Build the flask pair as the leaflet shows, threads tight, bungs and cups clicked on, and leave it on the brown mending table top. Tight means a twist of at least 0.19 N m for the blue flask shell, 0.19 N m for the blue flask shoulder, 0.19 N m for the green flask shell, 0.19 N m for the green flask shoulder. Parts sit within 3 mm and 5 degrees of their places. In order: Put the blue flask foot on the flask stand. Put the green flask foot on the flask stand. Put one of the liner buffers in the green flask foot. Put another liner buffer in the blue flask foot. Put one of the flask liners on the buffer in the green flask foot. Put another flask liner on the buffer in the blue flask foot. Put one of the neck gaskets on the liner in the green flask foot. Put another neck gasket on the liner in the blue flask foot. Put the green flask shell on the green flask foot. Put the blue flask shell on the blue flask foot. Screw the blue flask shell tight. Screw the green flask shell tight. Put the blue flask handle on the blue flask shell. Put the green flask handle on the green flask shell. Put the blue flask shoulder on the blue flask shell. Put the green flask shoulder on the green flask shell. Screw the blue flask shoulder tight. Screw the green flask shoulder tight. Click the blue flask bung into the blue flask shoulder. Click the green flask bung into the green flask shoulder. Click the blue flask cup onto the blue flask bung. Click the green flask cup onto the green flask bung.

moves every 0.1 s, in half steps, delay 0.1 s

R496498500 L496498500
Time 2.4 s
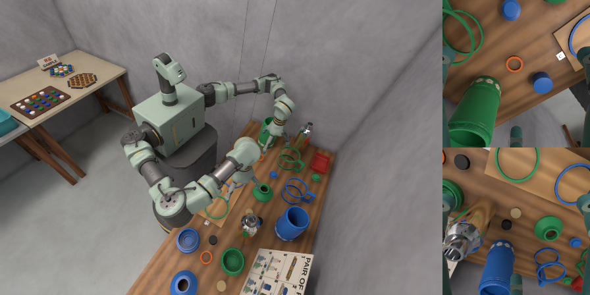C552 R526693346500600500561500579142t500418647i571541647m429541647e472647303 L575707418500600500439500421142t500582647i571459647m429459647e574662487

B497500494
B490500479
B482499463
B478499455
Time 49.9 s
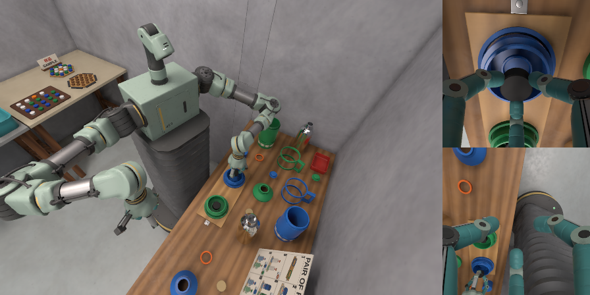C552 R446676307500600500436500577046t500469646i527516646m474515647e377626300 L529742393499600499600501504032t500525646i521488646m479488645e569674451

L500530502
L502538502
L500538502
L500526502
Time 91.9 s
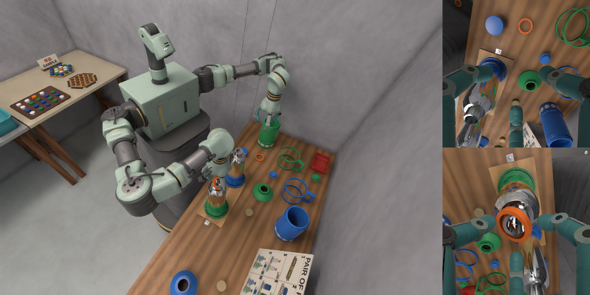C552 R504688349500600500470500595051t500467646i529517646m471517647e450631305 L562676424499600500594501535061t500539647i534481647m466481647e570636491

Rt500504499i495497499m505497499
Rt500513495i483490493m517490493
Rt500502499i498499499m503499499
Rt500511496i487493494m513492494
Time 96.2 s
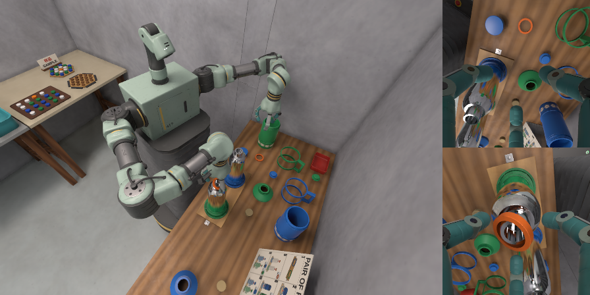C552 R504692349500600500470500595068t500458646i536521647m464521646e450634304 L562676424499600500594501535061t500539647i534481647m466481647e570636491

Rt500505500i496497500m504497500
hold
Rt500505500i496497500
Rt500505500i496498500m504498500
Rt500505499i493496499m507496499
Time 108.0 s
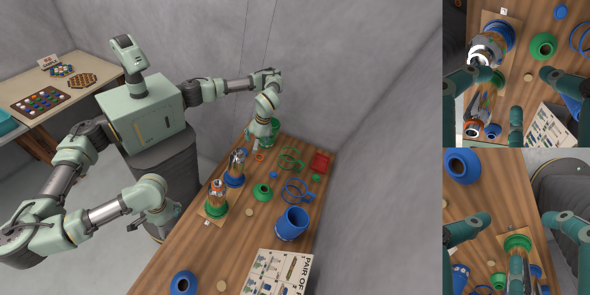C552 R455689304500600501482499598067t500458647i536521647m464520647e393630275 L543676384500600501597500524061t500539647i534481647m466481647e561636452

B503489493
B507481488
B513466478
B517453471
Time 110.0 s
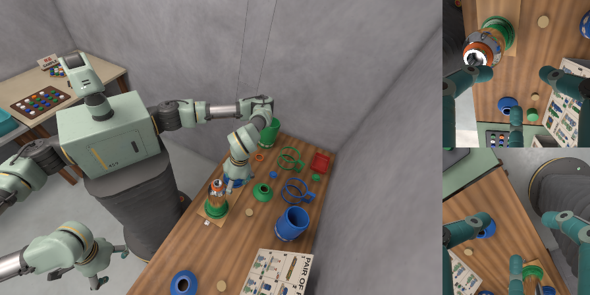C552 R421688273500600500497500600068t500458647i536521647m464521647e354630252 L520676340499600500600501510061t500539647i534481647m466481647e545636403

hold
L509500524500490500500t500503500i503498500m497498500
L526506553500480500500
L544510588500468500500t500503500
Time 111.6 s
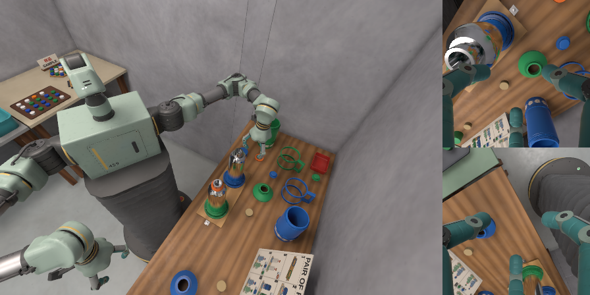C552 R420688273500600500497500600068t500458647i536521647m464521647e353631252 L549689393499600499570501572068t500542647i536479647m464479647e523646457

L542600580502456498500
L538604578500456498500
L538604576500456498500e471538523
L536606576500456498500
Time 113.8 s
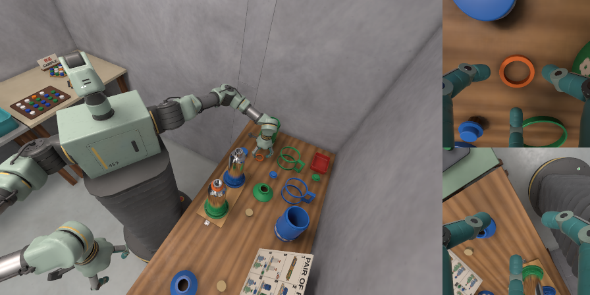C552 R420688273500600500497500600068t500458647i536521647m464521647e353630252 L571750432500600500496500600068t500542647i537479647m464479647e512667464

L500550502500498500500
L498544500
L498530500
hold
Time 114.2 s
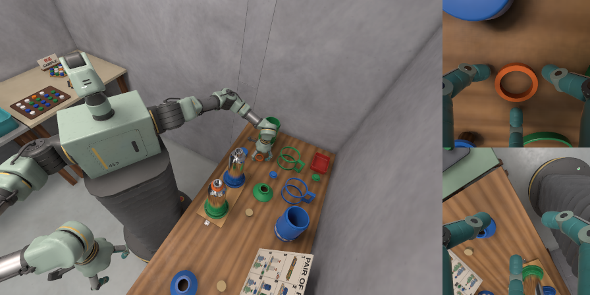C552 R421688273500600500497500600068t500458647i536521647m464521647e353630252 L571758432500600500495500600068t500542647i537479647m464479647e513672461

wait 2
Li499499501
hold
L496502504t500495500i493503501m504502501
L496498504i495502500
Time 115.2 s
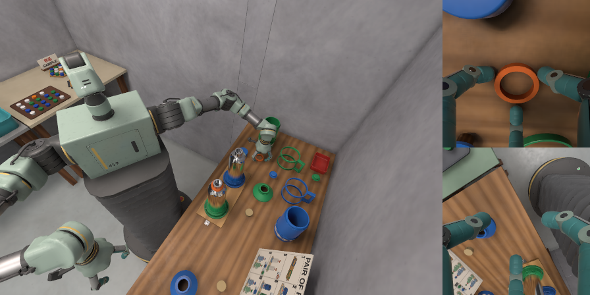C552 R421688273499600500497500600068t500458647i536521647m464521647e354630252 L571759432500600500495500600059t500536647i532482647m466480647e513673461

Li498501499m502502499
Li498502499m501501499
Lt500498499i498502499m502501499
Lt500498499
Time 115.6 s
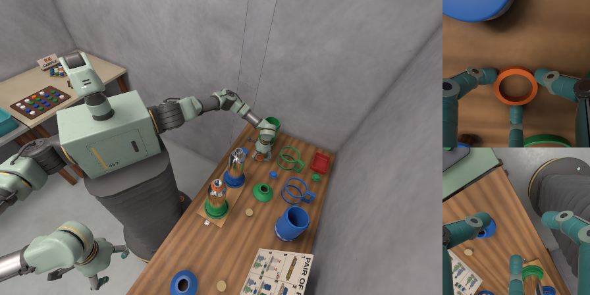C552 R420688273500600500497500600068t500458647i536521647m464521647e354630252 L571759432500600500495500600051t500533647i529483646m470483646e513672461

Li498501500
hold
L496482498500504500500t500499500m502501500
L492454496500510500500
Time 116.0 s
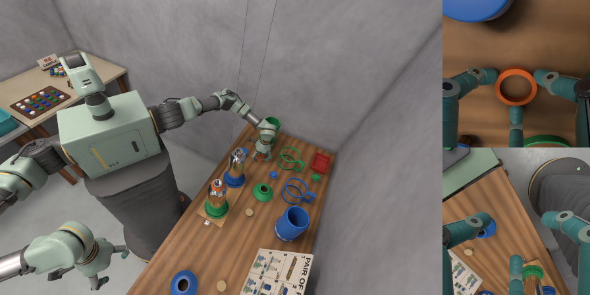C552 R421688273500600500497500600068t500458647i536521647m464521647e354630252 L571759432500600500495500600050t500532646i528483646m470483646e513672461

L485422485500518500500e493462520
L469396475500524500500e487452527
L458382464500530500500e485448529
L450376458500534500500e485448527
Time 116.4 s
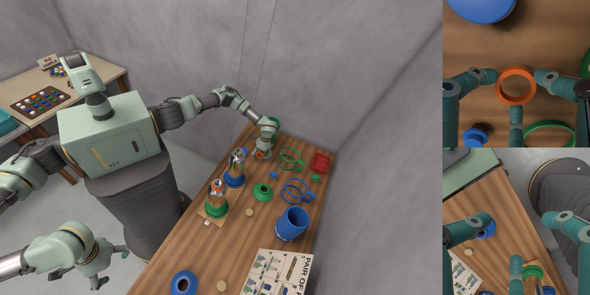C552 R421688273499600500497500600068t500458647i536521647m464521647e353630252 L569749430500600500503500600049t500532646i528484646m471483646e511668464

L446376453500536500500
L444376453500534502500
L444378453500534502500
L444378453500534502500e502452506
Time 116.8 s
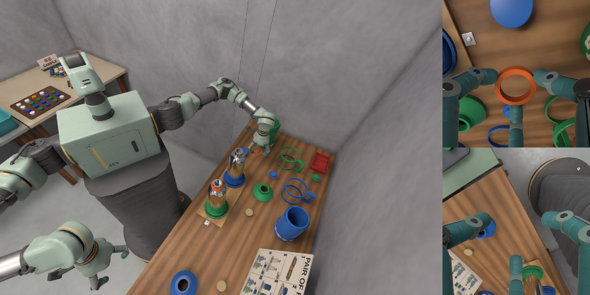C552 R420688273500600500497500600068t500458647i536521647m464521647e353630252 L561729423501600500522500598049t500532646i528484646m471483646e508659469

L446378451500536500500e506458500
L446376451500536500500e510460496
L444378451500534500500m500501500e514460493
L442380451500534502500e521462487
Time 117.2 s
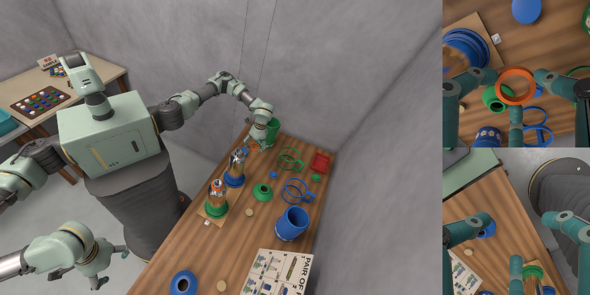C552 R421688273500600500497500600068t500458647i536521647m464521647e354630252 L553710415501600500541500591049t500532646i528484646m471483646e508651470

L438386447500534502500
L433392439500534502500
L423416430500534502500m501500500
L414448424500534500500
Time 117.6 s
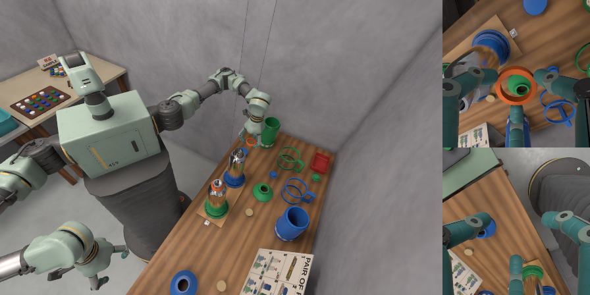C552 R421688273500600500497500600068t500458647i536521647m464521647e354630252 L543691406500600500558500582049t500532646i528484646m470484646e511645468

L419486430500530500500
L436518447500526502500
L461530468500518502500
Lm502501500
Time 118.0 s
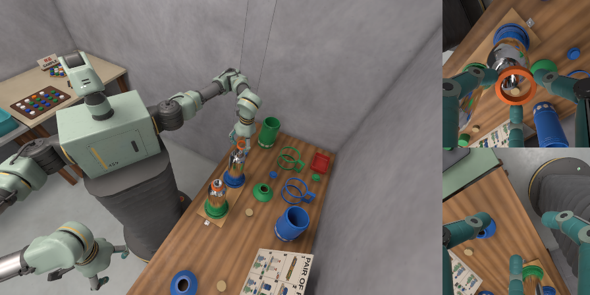C552 R420688273500600500497500600068t500458647i536521647m464521647e354630252 L531686395501600501571499570049t500531646i528484646m470483646e518644462

hold
L496500500t500499500i498501500
hold
Lm501501499
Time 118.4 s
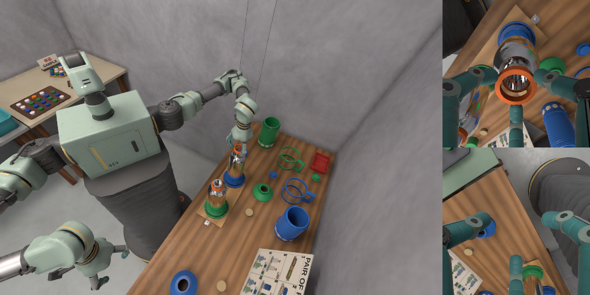C552 R421688273500600500497500600068t500458647i536521647m464521647e354630252 L529689393500600500574500567049t500532646i528484646m471483647e519644461

Li499501500
L498500500
L500502500m499500500e504506494
L500506500i500500499e504506494
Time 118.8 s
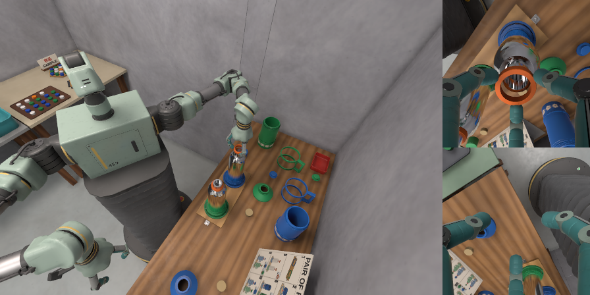C552 R421688273500600500497500600068t500458647i536521647m464521647e354630252 L529689393500600500574500567048t500531646i528484647m471484646e519644461

L498508500e502508492
L498512502m501500500
L496514502i499501500
L498520502i498501500m502501500
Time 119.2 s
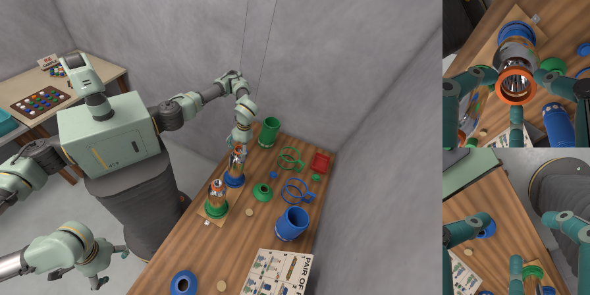C552 R421688273500600500497500600068t500458647i536521647m464521647e354630252 L529691393500600500574500567049t500531646i528484646m470483646e519645461

L496524502
L498528502
L496526500
L496518500
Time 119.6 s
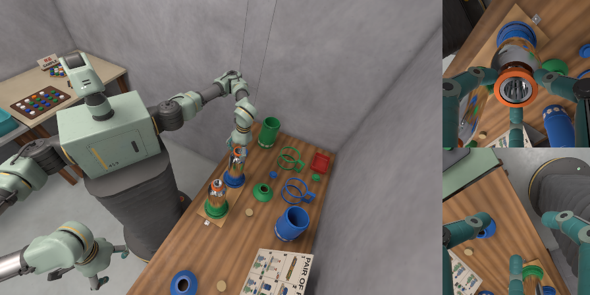C552 R420688273500600500497500600068t500458647i536521647m464521647e354630252 L529695393500600500574500567049t500532647i528484646m470483647e519646461

L496508500
hold
hold
hold
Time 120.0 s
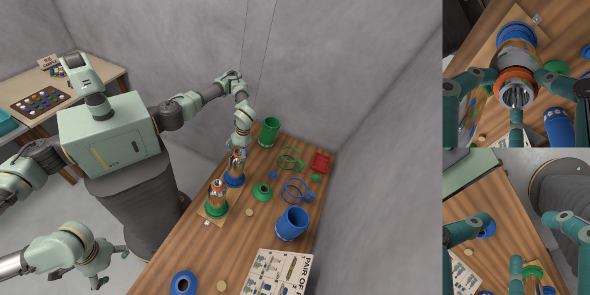C552 R421688273500600500497500600068t500458647i536521647m464521647e354630252 L529698393500600500574500567050t500532647i528483646m470483647e518646462

Lt500499500i499501500m501500500
Lt500499500i499500500m501500500
Lt500502500i501499500m499499500
Lt500503500i503499500m497499500
Lt500504500i504498500m496498500
Lt500508500i507496500m493496500
Lm496497500
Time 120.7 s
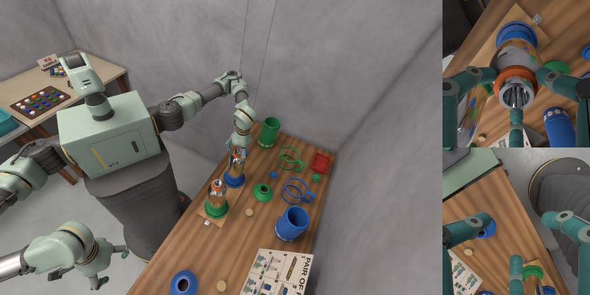C552 R421688273500600500497500600068t500458647i536521647m464521647e354630252 L529698393500600500574500567056t500535647i531482647m468482647e518646462

hold
hold
hold
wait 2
L498468502502498500500t500508500i507496500m493496500
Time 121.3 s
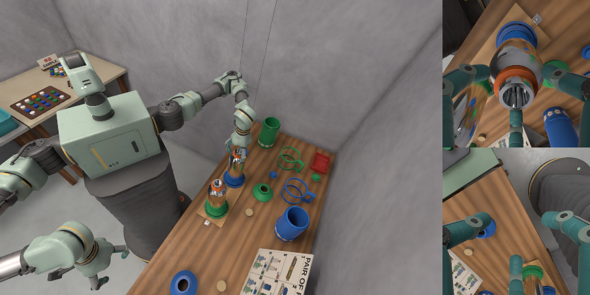C552 R421688273500600500497500600068t500458647i536521647m464521647e354630252 L529698393500600500574500567067t500542647i536479647m464479647e518646462

L504442508502492500500t500517500i514492500m486492500
L521432531500470498500t500523500i520489500m480488500
L539446556500448498500t500524500i521488500m479488500e473496529
L556472579500428498500e458502540
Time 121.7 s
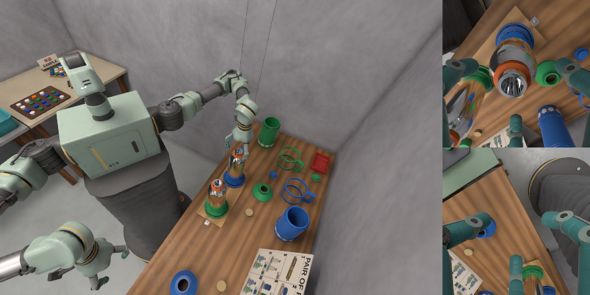C552 R421688273500600500497500600068t500458647i536521647m464521647e354630252 L531690395500600501568499573105t500562647i552470647m448470647e518645462

Re502500500 L566494589500422500500e454508540
L572510595500420500500e456510534
L572516595500420500500e461510530
L572516595502420498500e467510524
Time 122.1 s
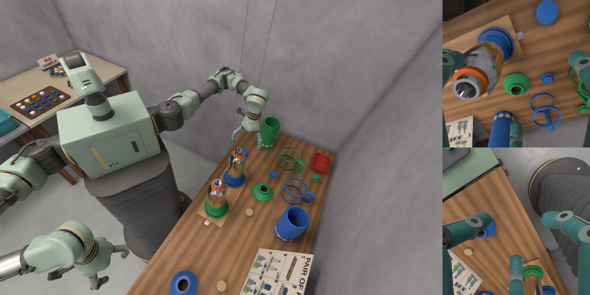C552 R421688273500600500497500600068t500458647i536521647m464521647e354630252 L542689409499600500531500595129t500573647i563464647m438464647e511646469

L572516595502420498500e477510515
L572516595502422498500t500499500e483512511
L572516595500422498500
L569518597500422498500
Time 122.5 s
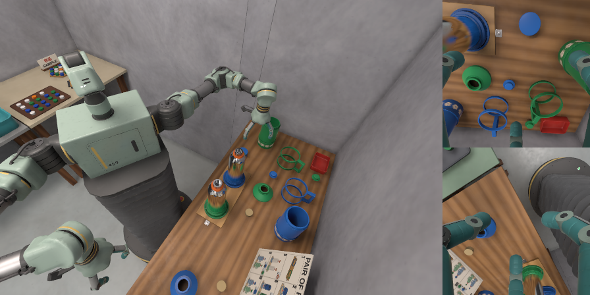C552 R421688273500600500497500600068t500458647i536521647m464521647e354630252 L554692425499600501486499599129t500573647i563464647m437464647e506648472

L572516595500420498500
L572516595502420498500
L572516593502420498500
L570514595502420498500
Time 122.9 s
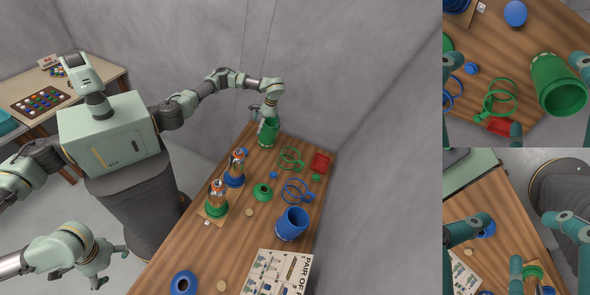C552 R421688273500600500497500600068t500458647i536521647m464521647e354630252 L567696440499600500444499583129t500573647i563464647m437464647e505649472

L570516595502420498500
L570518595500422500500
L568522591500424498500
L553530573500432498500
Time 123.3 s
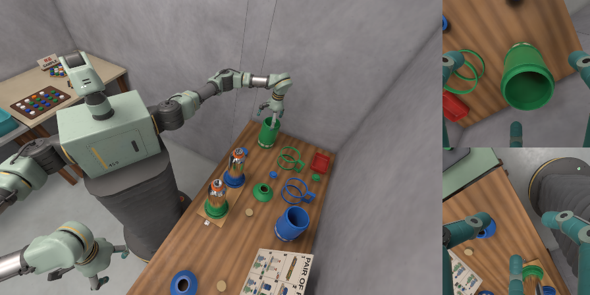C552 R421688273500600500497500600068t500458647i536521647m464521647e353630252 L579699456499600500414499550129t500573647i563464647m437464647e510650469

L536536552502444498500
L519528527502466498500
L507514512502484498500
hold
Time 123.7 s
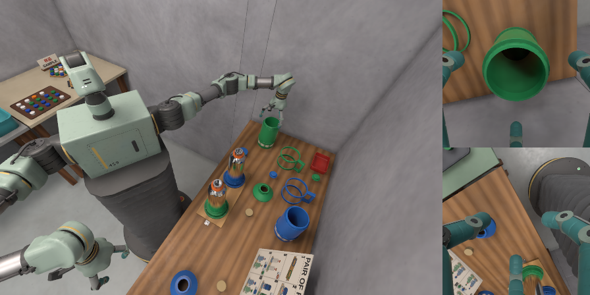C552 R421688273500600500497500600068t500458647i536521647m464521647e353630252 L585705464499600500403499523129t500573647i563464647m437464647e515651465

hold
hold
L496514500
L496534500
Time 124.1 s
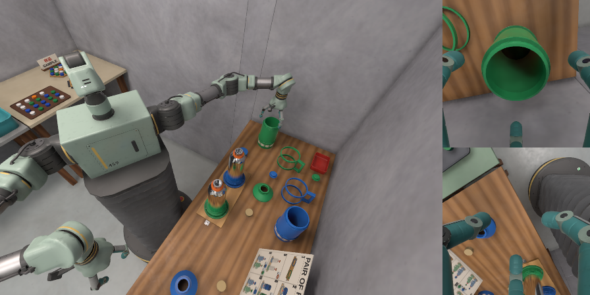C552 R420688273500600500497500600068t500458647i536521647m464521647e353630252 L585705464499600500402499522129t500573647i563464647m437464647e515652464

L496554500
L496560500500500498500
L496556500
L496546500
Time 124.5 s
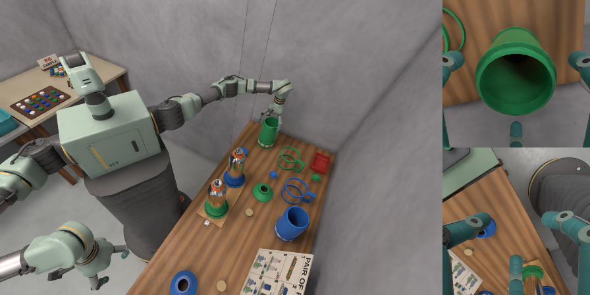C552 R421688273500600500497500600068t500458647i536521647m464521647e353630252 L585714464500600500402499522129t500573647i563464647m437464647e515655464

L496528500
hold
hold
hold
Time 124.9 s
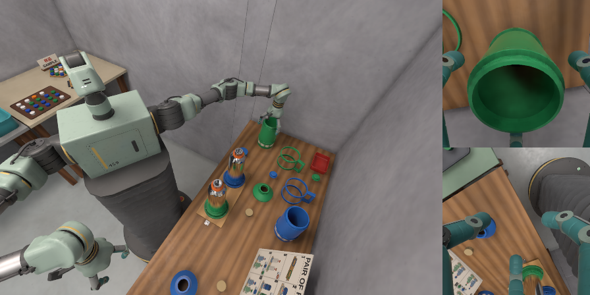C552 R421688273500600500497500600068t500458647i536521647m464521647e353630252 L585719464500600500402500522129t500573647i563464647m437464647e514658464

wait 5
Lt500492500i494504500m506504500
Lt500488500i490506500m509505500
Li491505500m509505500
Lt500494500i490505500m509505500
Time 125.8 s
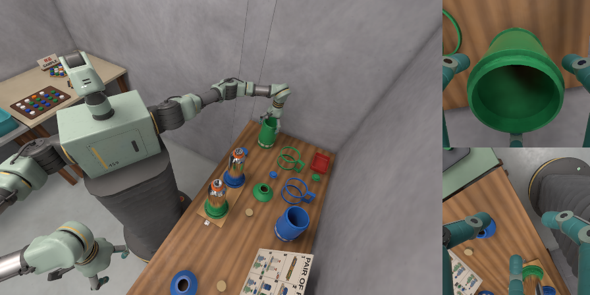C552 R421688273500600500497500600068t500458647i536521647m464521647e353630252 L585719464500600500402500522112t500564647i556468647m444468647e514658464

Lt500496500i491505500m509505500
Lt500496500i496502500m503502500
Lt500494500i501499500m498499500
Lt500499500i491505500m508504500
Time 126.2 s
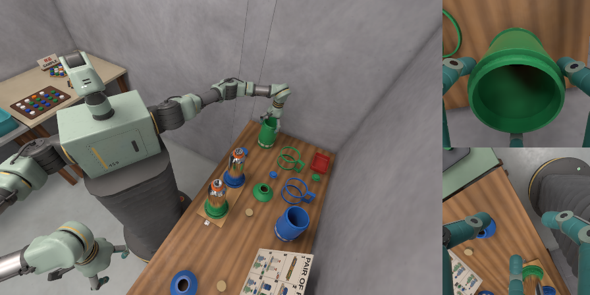C552 R421688273500600500497500600068t500458647i536521647m464521647e353630252 L585719464500600500402500522102t500559647i551471647m448471647e514658464

Lt500486500i474515497m527515497
Lt500473497i459524490m542524490
Lt500468495i456524487m544524487
hold
L494480498500504500500
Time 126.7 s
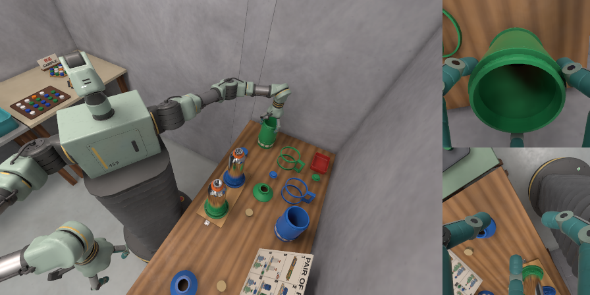C552 R421688273500600500497500600068t500458647i536521647m464521647e353630252 L585719464500600500402500522098t500558647i549473647m450473647e514658464

L490452490500510500500
L479420471500520500500e491472514
L465400446500530500500
L451392426498536500500
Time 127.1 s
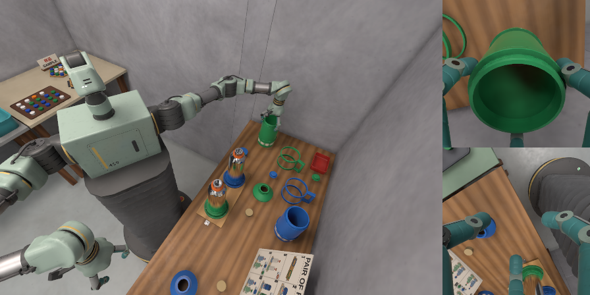C552 R421688273499600500497500600068t500458647i536521647m464521647e353630252 L584711462500600500404500528098t500557647i549473647m450473647e513656465

L444392411500540500500
L442394407500540500500
L442396405500542500500
L442396405498542502500
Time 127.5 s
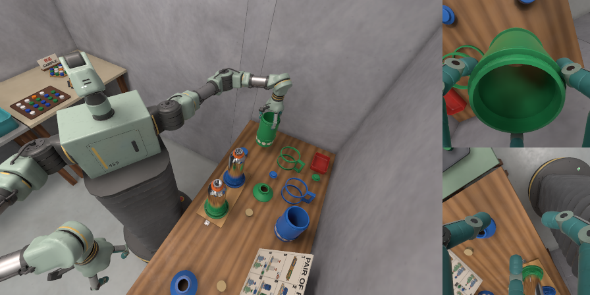C552 R420688273500600500497500600068t500458647i536521647m464521647e353630252 L575694448501600501412500548098t500557647i549473647m450473647e509649469

L442396405498542502500
L440396405498540502500i456522487m544522487e511432488
L440396405500540502500e513430485
L440396405500542502500e515426479
